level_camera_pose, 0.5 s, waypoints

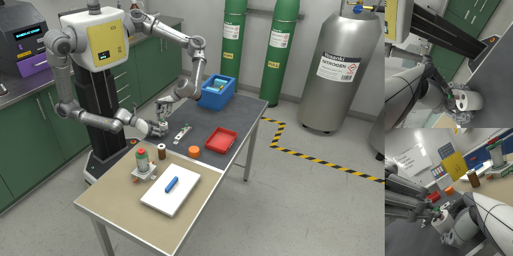R -162 908 1202, 82 42 39, 43 0 -90, 41, tips 14 20 134, 26 77 136, 7 77 135, -11 47 60. L -170 848 1210, -24 87 -43, 88 2 -47, 3, tips 16 -36 134, 17 -61 136, 7 -49 68, -11 -47 61. Base. Camera 937, 0 60 80, 100 0 0
R460727550582542539543500410041t500500500i500500500m500500500r500500500 L457712553476587457588502453003t500500500i500500500m500500500r500500500 B500500500

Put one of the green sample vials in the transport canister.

R460727550582542539543500410027t501538488i498480495m499482494 L457715553476587457588502453000t501487495i502514495r500501500
